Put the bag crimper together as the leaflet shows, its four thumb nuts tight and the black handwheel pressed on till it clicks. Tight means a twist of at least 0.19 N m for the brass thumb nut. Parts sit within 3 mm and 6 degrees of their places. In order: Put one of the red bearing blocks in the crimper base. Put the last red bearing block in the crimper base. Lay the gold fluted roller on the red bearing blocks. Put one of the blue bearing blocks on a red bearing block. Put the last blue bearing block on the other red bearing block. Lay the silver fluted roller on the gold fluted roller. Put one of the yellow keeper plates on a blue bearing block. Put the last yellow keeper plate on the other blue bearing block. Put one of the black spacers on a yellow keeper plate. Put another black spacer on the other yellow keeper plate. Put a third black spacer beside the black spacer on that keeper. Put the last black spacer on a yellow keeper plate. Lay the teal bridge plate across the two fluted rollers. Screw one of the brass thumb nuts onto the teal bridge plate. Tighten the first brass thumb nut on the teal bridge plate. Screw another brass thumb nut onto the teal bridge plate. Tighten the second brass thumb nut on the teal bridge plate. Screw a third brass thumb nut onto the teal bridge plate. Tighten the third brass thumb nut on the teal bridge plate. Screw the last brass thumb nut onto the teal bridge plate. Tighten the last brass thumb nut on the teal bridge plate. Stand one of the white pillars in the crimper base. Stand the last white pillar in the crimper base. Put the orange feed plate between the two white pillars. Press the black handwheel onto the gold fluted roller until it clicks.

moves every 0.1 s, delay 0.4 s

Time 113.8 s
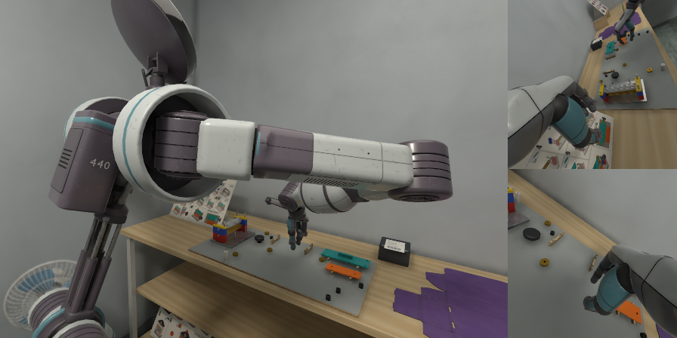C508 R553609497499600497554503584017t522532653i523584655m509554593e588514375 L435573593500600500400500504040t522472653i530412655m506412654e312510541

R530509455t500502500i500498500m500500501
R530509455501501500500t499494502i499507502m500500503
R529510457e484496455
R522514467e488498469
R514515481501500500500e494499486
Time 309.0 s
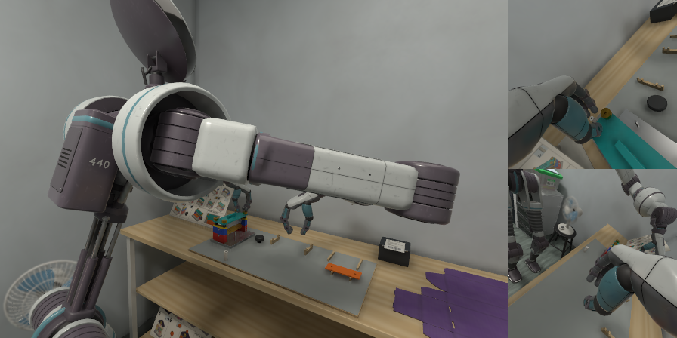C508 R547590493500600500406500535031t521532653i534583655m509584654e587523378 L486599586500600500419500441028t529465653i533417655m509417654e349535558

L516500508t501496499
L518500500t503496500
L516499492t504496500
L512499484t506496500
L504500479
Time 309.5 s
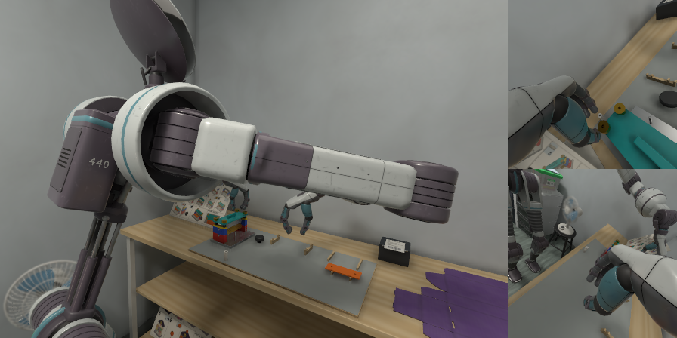C508 R547590493500600500406500535031t521532653i534583655m509584654e587523379 L486600594499600500419499441034t517471653i533417655m509417654e352535560

L495501479t507503501
L487501485t505507502
L482501493t502509502
L481501502t499509502
L483501509t496508501
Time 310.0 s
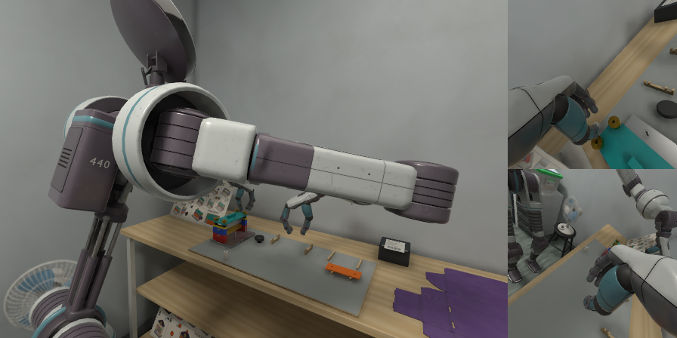C508 R547591493500600500406500535031t521532653i534583655m509584654e587523378 L492599589499600500419500441024t521461652i533417655m509417654e355537560

L488501515t493506500
L494500518t492501500
L502500518t493497499e505496503
L510500515t495494499
L516500509t498495499
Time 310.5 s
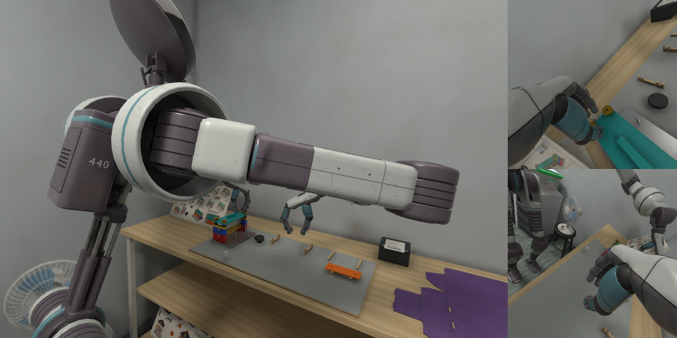C508 R547590493500600500406500535031t521532653i534583655m509584654e587523378 L484599587499600500419500441035t527472654i533417655m509417654e348535558

L519500500t500495499
L517499492t502495500
L512499484t505496500
L503500480t507498500
L494501480t507502501
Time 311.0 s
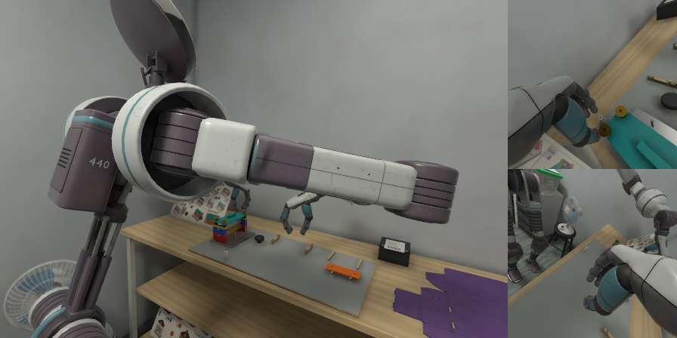C508 R547590493500600500406500535031t521532653i534583655m509584654e587523379 L487600594499600500419499441033t517470653i533417655m509417654e354536560

L487501485t505506501
L482501492t503509502
L480501501t499511502
L483501507t496510502
L489501507t493508501
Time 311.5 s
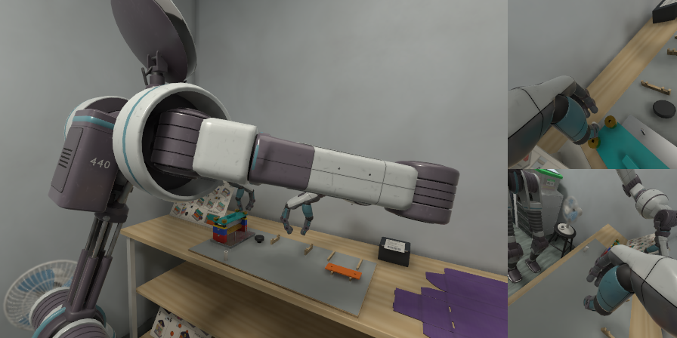C508 R547591493500600500406500535031t521532653i534583655m509584654e587523378 L491599587499600500419500441022t523459651i533417655m509417654e354537560

Lt492503500
Lt493500500
Lt495498500
Lt497497500
L500500500t499496499
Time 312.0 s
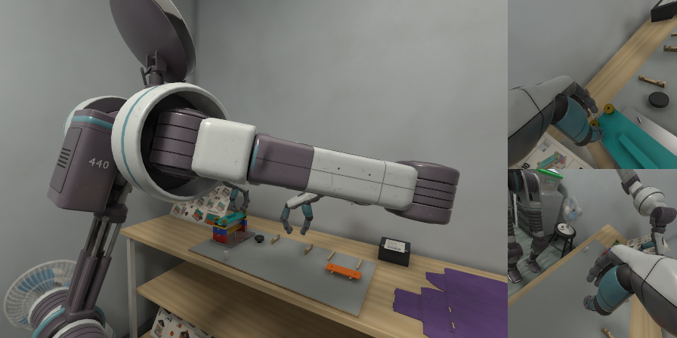C508 R547590493500600500406500535031t521532653i534583655m509584654e587523378 L484599587499600500419500441035t524472654i533417655m509417654e348535558

L500500503t500495499
L498500509t501495499
L499500515t502494499
L504500518t502493499
L511500515t502493499e512499504
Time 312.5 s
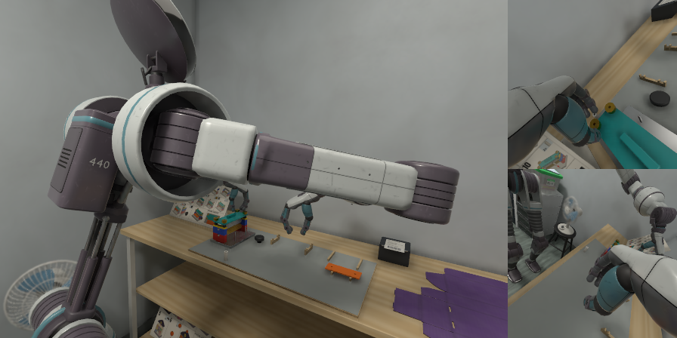C508 R547590493500600500406500535031t521532653i534583655m509584654e587523378 L484599587499600500419500441035t518471654i533417655m509417654e348535558

L517500508
L520499500t503496499
L517501491t502500500
L512500485
L502500482t500503501
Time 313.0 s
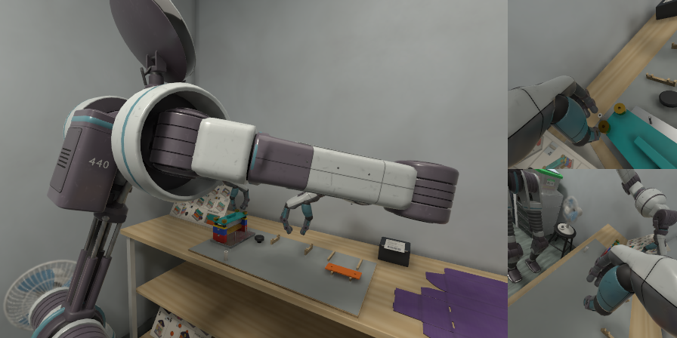C508 R547590493500600500406500535031t521532653i534583655m509584654e587523379 L486599594499600500419499441030t519466653i533417655m509417654e352535560

L494500482
L487500487t500505501
L482501493t499509502
L480501502t497510502
L482501510t494511501
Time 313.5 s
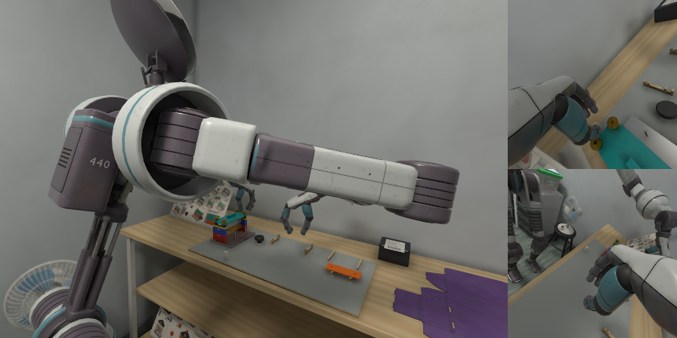C508 R547590493500600500406500535031t521532653i534583655m509584654e587523378 L492599588499600500419500441025t522461652i533417655m509417654e355537560

L487501517t491508501
L494501520t490502499
L503501519t493498499
L511500515t499496499
L517500509t503496500e517502506
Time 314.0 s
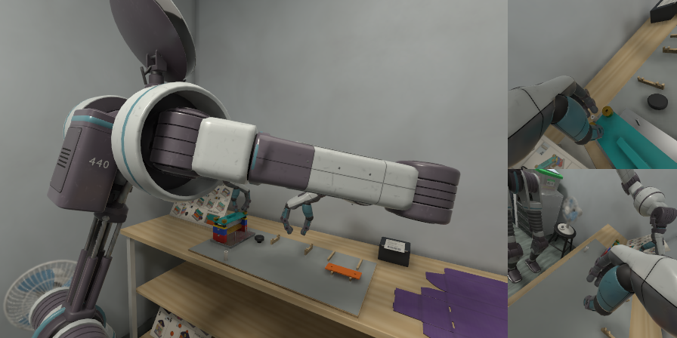C508 R547590493500600500406500535031t521532653i534583655m509584654e587523378 L484599587499600500419500441035t525472654i533417655m509417654e348535558

L519499502t504496500
L518499492t504496500
L513500483t504498500
L503501478
L494500479
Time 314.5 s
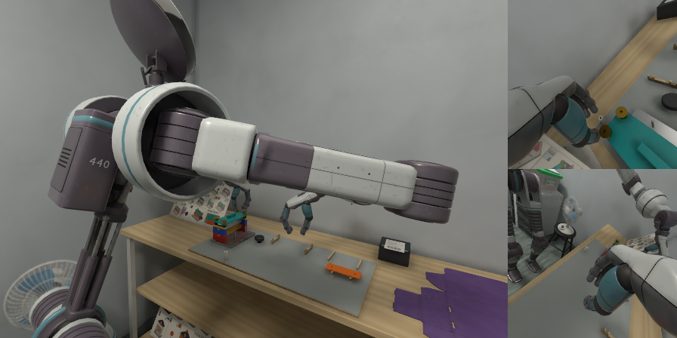C508 R547591493500600500406500535031t521532653i534583655m509584654e587524379 L488599595499600500419499441033t518470653i533417655m509417654e354536561

L485500484t501503501
L480500492t500506501
L479501502t498505501
L481501507
L485501505t494504500
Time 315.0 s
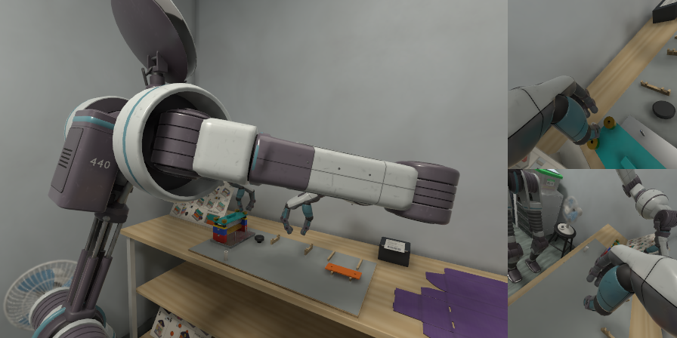C508 R547591493500600500406500535031t521532653i534583655m509584654e587523378 L491599586499600500419500441026t523463653i533417655m509417654e354537560

L490500500500495500500
L495500498500480500500t498499500e504503500
L499500498500466500500t500498500e517510503
L502500498500456500500t501498500
L502501499500450501500
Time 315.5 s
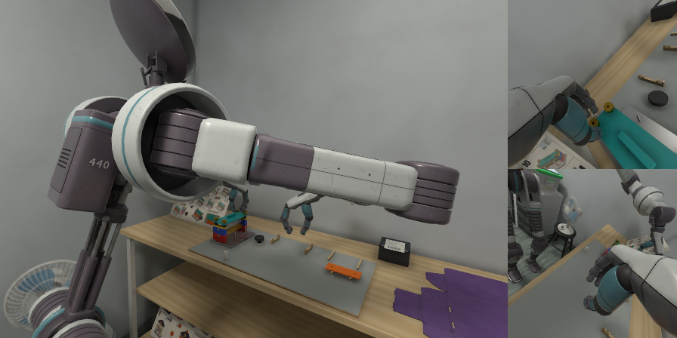C508 R547590493500600500406500535031t521532653i534583655m509584654e587523378 L482599586499600500420500440033t521469654i533417655m509417654e346534558

L502500500502448501500e551526505
L502502499503448502500
L502502498504462502500
L501501498503482502500
hold
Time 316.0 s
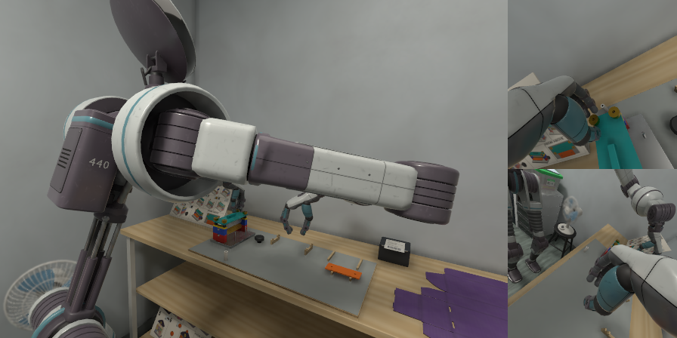C508 R547590493500600500406500535031t521532653i534583655m509584654e587523378 L482599585501600499477499403031t521468653i533417655m509417654e361544560

hold
hold
hold
hold
L501501500
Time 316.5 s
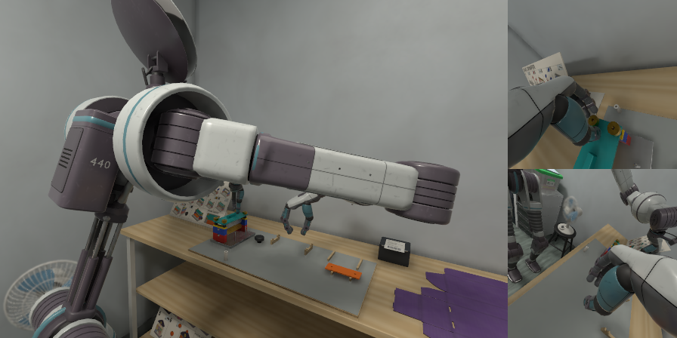C508 R547590493500600500406500535031t521532653i534583655m509584654e587523378 L482600585499600503521503402031t521468653i533417655m509417654e372550560

hold
Lt501499500
hold
hold
L500500501498512500500e487491502
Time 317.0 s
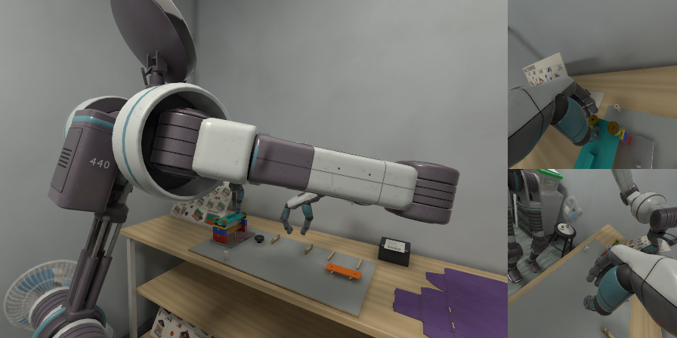C508 R547590493500600500406500535031t521532653i534583655m509584654e587523378 L482600585499600503520503402031t521468653i533417655m509417654e372550560

L500499501497523500500
L499498501498529500500
L499498502499527499500
L500499506500517499500
L501499511500507499500
L497499512
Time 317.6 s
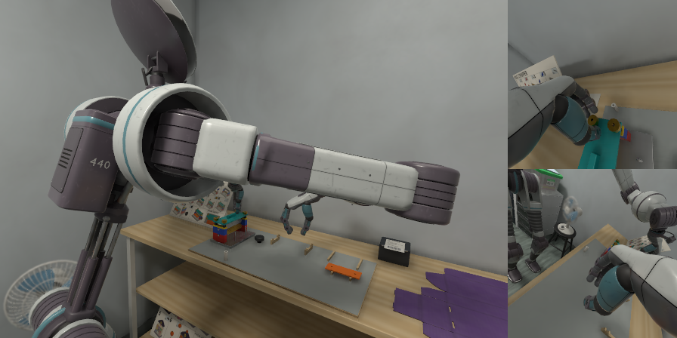C508 R547591493500600500406500535031t521532653i534583655m509584654e587524378 L482600585498600500500500400030t522467653i533417655m509417654e365545560

L491499513e489491499
L490500516t499495499
L495500520t498493499
L504501519t500490498
L513500516t502490498
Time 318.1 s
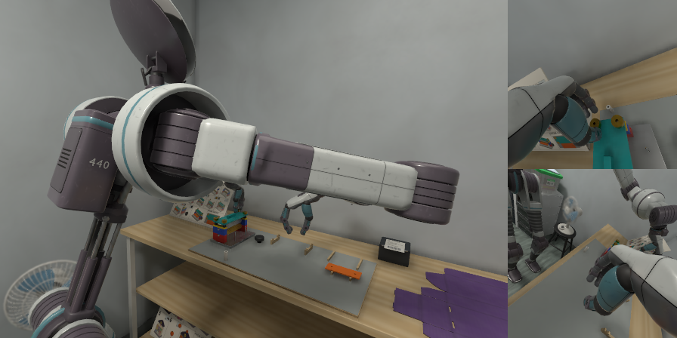C508 R547590493500600500406500535031t521532653i534583655m509584654e587523378 L481600588499600500478500402036t523472654i533417655m509417654e359542560

L520499507t503493499
L520500498
L515500490t501502501
L508500484t500504501
L500500482
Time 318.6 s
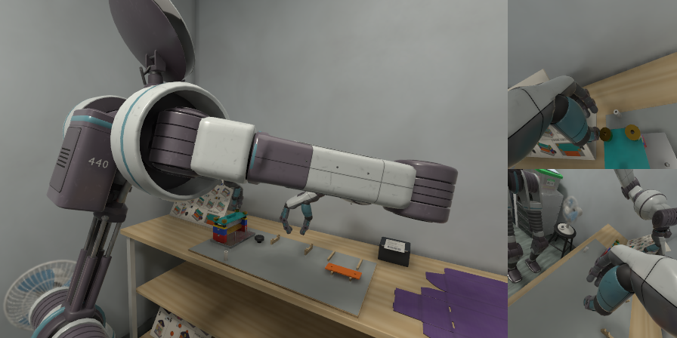C508 R547590494500600500406500535031t521532653i534583655m509584654e587523379 L482600597499600500479500402028t520464652i533417655m509417654e362542560

L494500482t499507501e494498500
L487500487t497509501
L482501494t495510501
L480501503t493508501
L481501510t492504500
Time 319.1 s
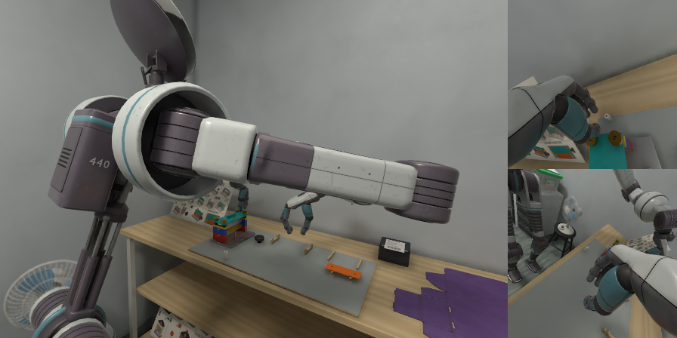C508 R547591493500600500406500535031t521532653i534583655m509584654e587523378 L487599590500600500479500402024t525461652i533417655m509417654e365544561

L486501517t493499500
L493501520t496496499
L504500519t500495500
L513499516t503495500
L520499507
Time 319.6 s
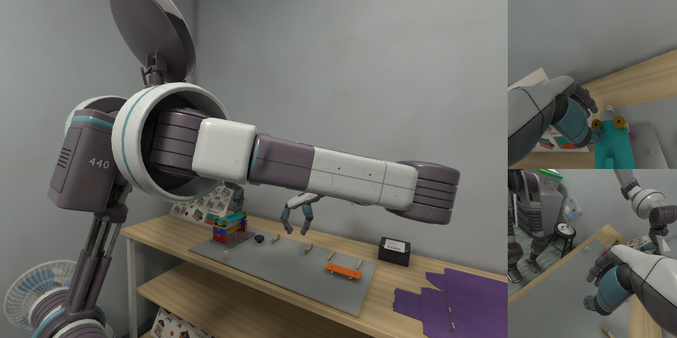C508 R547590493500600500406500535031t521532653i534583655m509584654e587523378 L479599591499600500479500402037t519473654i533417655m509417654e357542559

L522500497t503498500e521503504
L518501488
L511500482t502501500
L501500479
L493500479
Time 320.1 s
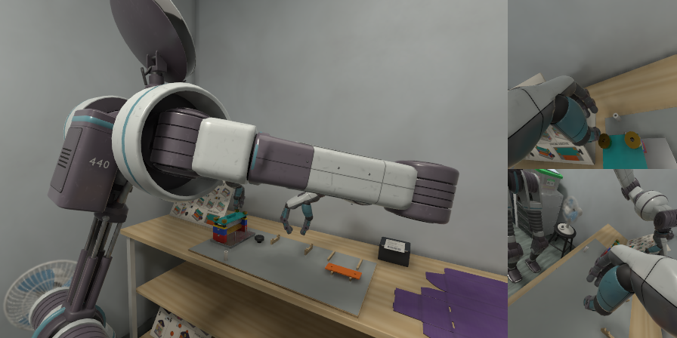C508 R547590493500600500406500535031t521532653i534583655m509584654e587523379 L484599598499600500479500402030t519467653i533417655m509417654e364543561

L484500486t499503500
L481501493t498503500
L486501499t496503500
hold
L499500502t496499500
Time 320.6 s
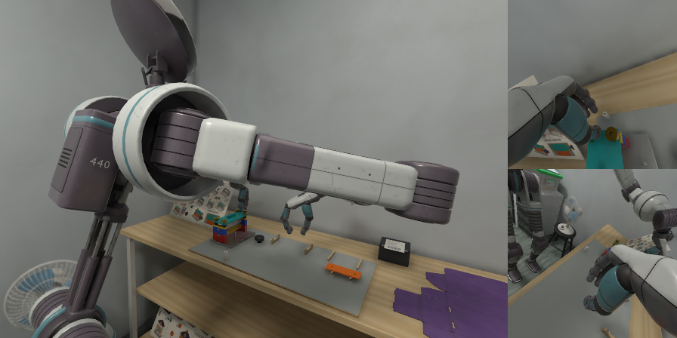C508 R547590493500600500406500535031t521532653i534583655m509584654e587523378 L487599588499600501479500402029t524466653i533417655m509417654e364544560

hold
L500500500t498497500
L498500497t499496499
L497500493500498500500t499496499
L498500495500489500500t500497499
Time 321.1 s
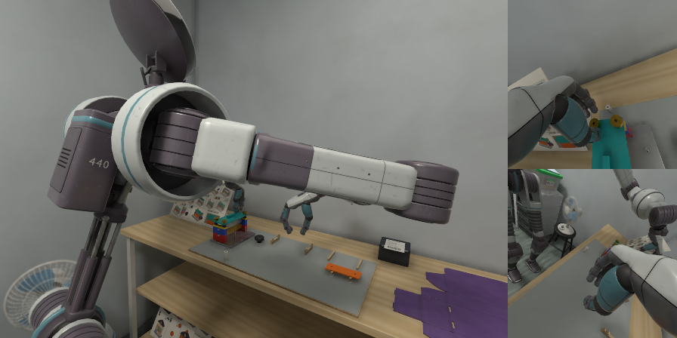C508 R547590493500600500406500535031t521532653i534583655m509584654e587523379 L482600587499600500479500402034t521471654i533417655m509417654e360543560

L501500497500478500500t501500500e523509502
L502502499501472500500
L502503499503473501500
L501502499502482502500
L501500499501493501500t501500500
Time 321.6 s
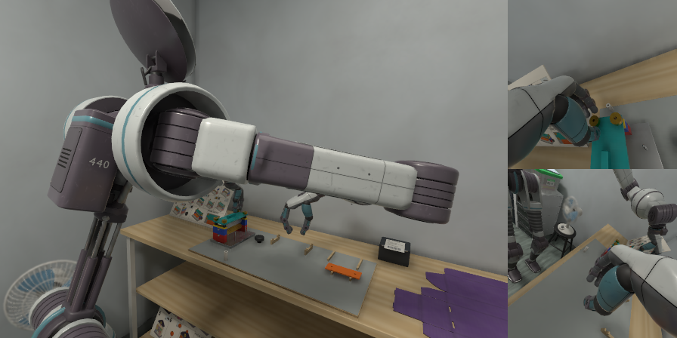C508 R547590493500600500406500535031t521532653i534583655m509584654e587523379 L481599586500600500489500401030t520467653i533417655m509417654e364545560

hold
hold
hold
hold
Lt500498500i500504500m500503500
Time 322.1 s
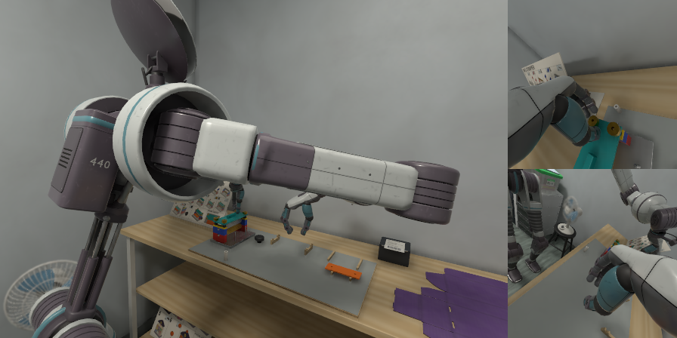C508 R547590493500600500406500535031t521532653i534583655m509584654e587523378 L482600585499600502521503402030t521467653i533417655m509417654e372549560

Lt500496500i500505500m500505500
Li500505500
Lt500496500i500506500m500505500
Lt500497500i500505500m500505500
Lt500497500i500506500m500505500
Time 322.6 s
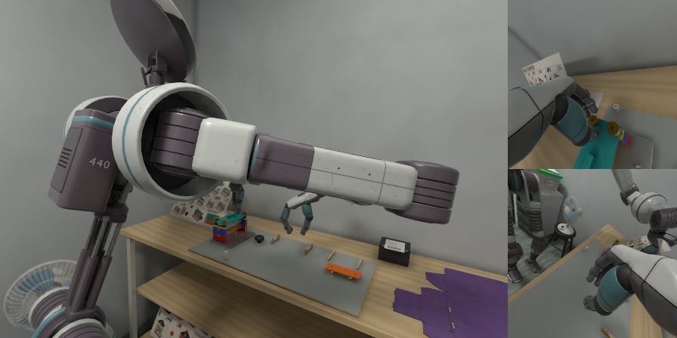C508 R547590493500600500406500535031t521532653i534583655m509584654e587523378 L482600585499600503520503402028t522466653i533419655m509418654e373549560

Lt500501500i500501500m500501500
Lt501490497i499505498m500505497
L500501499t502478493i498510496m499510495
Lt503471489i498514494m499513493
L500500500500508500500t503473490m499512494
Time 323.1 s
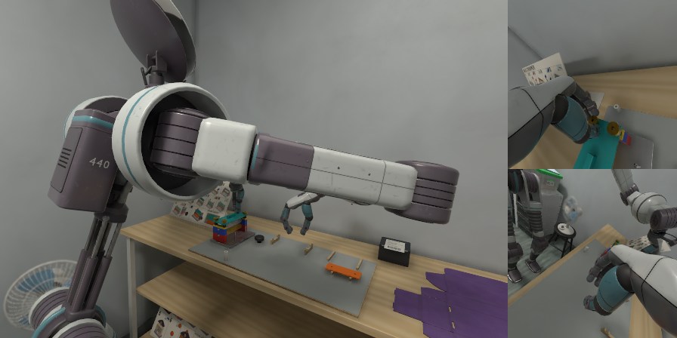C508 R547590493500600500406500535031t521532653i534583655m509584654e587523379 L482600585499600503520503402018t522463653i534425655m509424655e373549560

L499500500500524500500t502479493i498512496m499510496
L499499500500535500500t502481494i498510497m500509497
L498499500500539500500t502480494i498511497m500510497
L499500501500540500500t503476491i497513495m500511495
L499500501500540500500t503473490i497515494m499513494
L499500501499539500500
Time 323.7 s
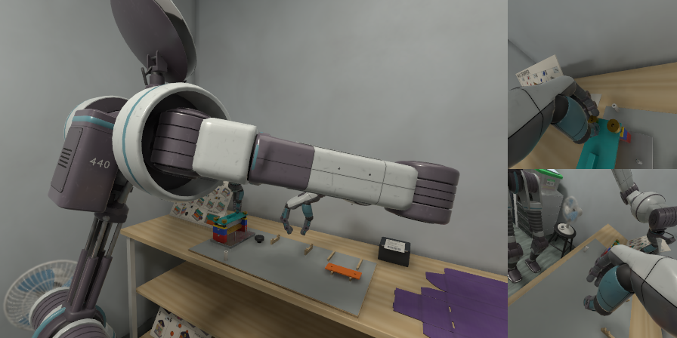C508 R547590493500600500406500535031t521532653i534583655m509584654e587523378 L482600585499600503499503400013t522459652i534426654m508425653e364546560

L499500501499539500500
L498500501500540499500i497514495
L498500501500540499500
L499499501499539500500
L499499502499539500500
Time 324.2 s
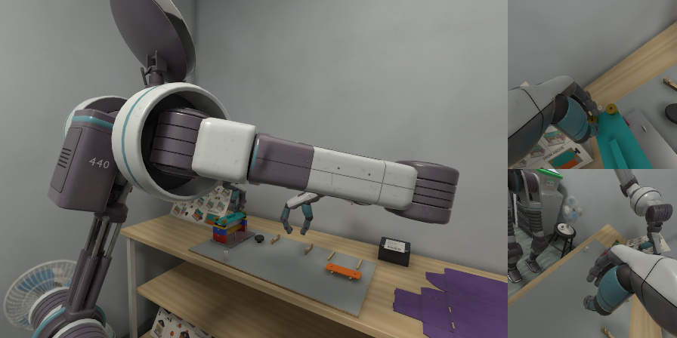C508 R547590493500600500406500535031t521532653i534583655m509584654e587523378 L482600585499600503434502425013t522459652i534427654m508426654e348537558

L499500502500539500500
L499500502500539500500
L499500502500539500500
L500500502500540501500
L500500502500540501500
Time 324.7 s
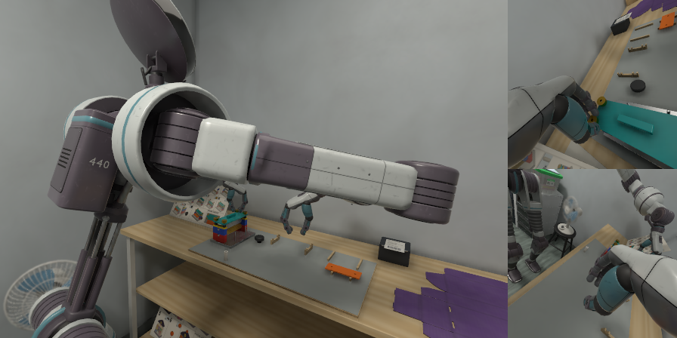C508 R547590493500600500406500535031t521532653i534583655m509584654e587523378 L482600585501600504401501487013t522459652i534426654m508426654e345532558

L500500502499540501500
L500500501499540501500
L500500501500540500500t499474490i497517494m500511495
L500500501500540500500
L500500501500540501500
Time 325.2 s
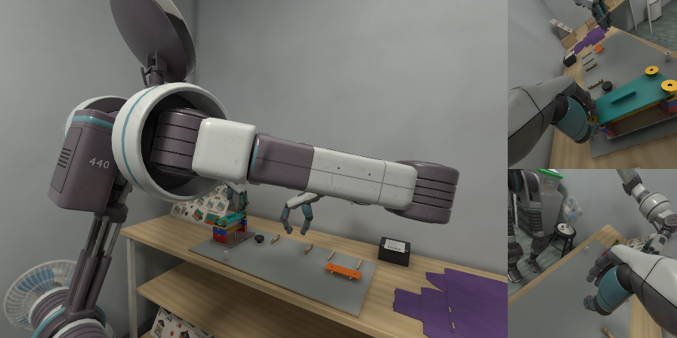C508 R547590493500600500406500535031t521532653i534583655m509584654e587523379 L482600586504600503416501555013t524459652i534426655m508426654e358537561

L500500501501540501500
L499500500500492500500t495474490
hold
Lt492474490m500507497
Lt501473490i498516494m500512495
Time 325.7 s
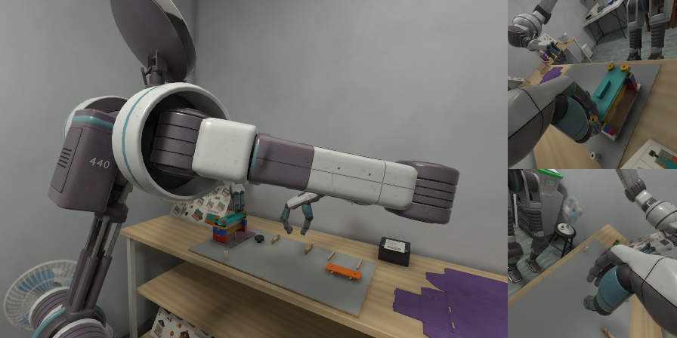C508 R547590493500600500406500535031t521532653i534583655m509584654e587523378 L482600586507600499480503598013t529459652i533424655m508428653e380540564

hold
L500500500500501500500
L499500500500506500500
L499500500500511500500
L500500500500513500500
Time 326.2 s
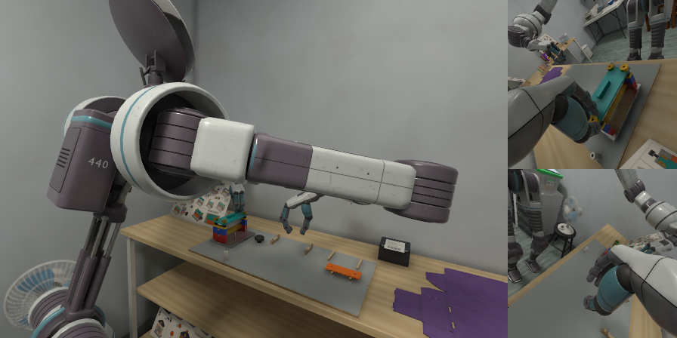C508 R547590493500600500406500535031t521532653i534583655m509584654e587523378 L482600586507600500459503591013t525459652i534425655m508427653e373541563

L499500499500512501500
L499500499500508501500
Lt497473490i496516494m500509496
hold
hold
